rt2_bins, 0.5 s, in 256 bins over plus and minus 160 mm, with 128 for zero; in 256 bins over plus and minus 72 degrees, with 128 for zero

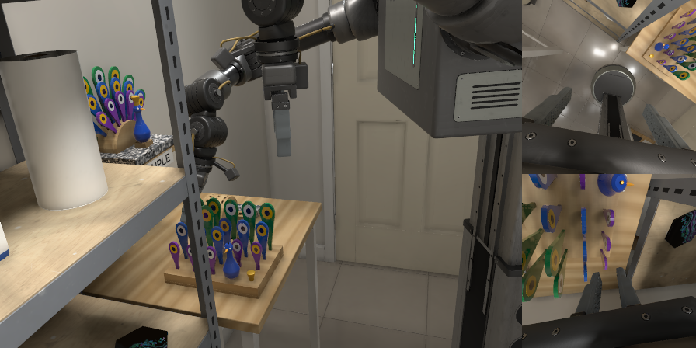R 592 -124 178, 33 12 -93, 2 99 14, 24. L 362 139 440, 0 0 -100, 0 -100 0, 110. Base. Camera 382 836 663, 2 -93 -38, -100 1 -8

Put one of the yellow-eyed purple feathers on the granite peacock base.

0 152 126 92 118 145 100 199 128 128 128 128 128 128 0 128 128 128
